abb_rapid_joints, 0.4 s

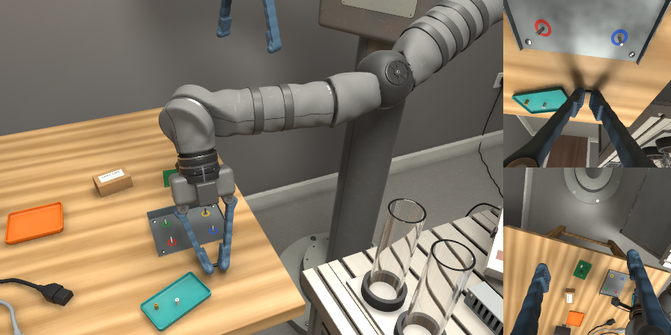R joints 99 39 -80 122 -118 124 -138, 397 -125 283, 0 0 -100, 0 100 0, 124. L joints 62 -9 -49 37 52 -114 132, 700 73 20, 20 35 -91, -87 50 0, 8. Camera 1004 431 561, -60 -54 -59, -67 75 0
T_ROB_R: MoveAbsJ [99.0,39.0,-79.7,122.3,-118.3,123.7,-137.7], vmax, fine, tool0;
T_ROB_R: g_MoveTo 124.0;
T_ROB_L: MoveAbsJ [62.1,-9.0,-49.1,37.3,51.9,-113.9,132.1], vmax, fine, tool0;
T_ROB_L: g_MoveTo 8.4;

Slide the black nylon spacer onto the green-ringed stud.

T_ROB_L: MoveAbsJ [59.7,-3.1,-51.2,51.5,57.1,-117.1,125.0], vmax, fine, tool0;
T_ROB_L: g_MoveTo 4.3;
